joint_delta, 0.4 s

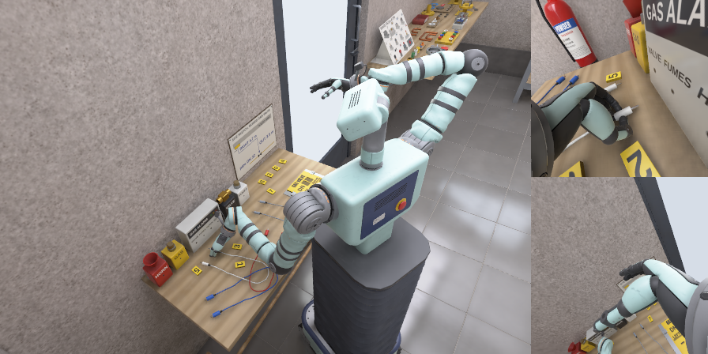R joints 10 136 40 138 -102 25 -22, 308 -54 591, 23 95 -23, 95 -27 -16, 81, tips 13 -10 103, 18 89 104, 3 90 105. L joints 9 12 7 89 8 -119 163, 387 464 -2, 35 25 -90, 58 -82 0, 4, tips 15 -26 90, 15 -50 91, 5 -36 62. Torso joints 385. Base. Camera -518 622 1186, 66 -33 -67, -54 -83 -11

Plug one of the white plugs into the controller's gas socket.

R499501500499500499500500 L500500499498500501501496t500496499i501505498m500500498 B500500500
